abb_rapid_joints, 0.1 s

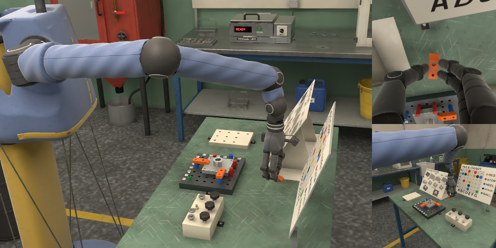R joints 101 23 -122 71 -68 17 -108, 943 -227 73, -1 -3 -100, -40 -91 3, 19, tips 0 -22 176, 15 19 177, -15 19 178. Torso joints 750. Base. Camera 871 -1678 945, -15 90 -42, 99 14 -6
MoveAbsJ [100.6,23.4,-122.2,70.8,-67.8,16.9,-108.1], vmax, fine, tool0;
g_MoveTo 18.9;
Set_thumb [0.0,-22.4,176.1];
Set_index [15.2,19.0,177.4];
Set_middle [-15.2,18.9,177.7];
Set_torso [749.7];
Set_base [0.0,0.0,0.0];

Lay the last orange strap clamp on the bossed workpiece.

MoveAbsJ [103.4,23.9,-120.6,72.1,-71.2,18.4,-104.6], vmax, fine, tool0;
g_MoveTo 4.1;
Set_thumb [0.0,-11.7,172.5];
Set_index [15.2,11.5,174.8];
Set_middle [-15.2,11.3,175.0];
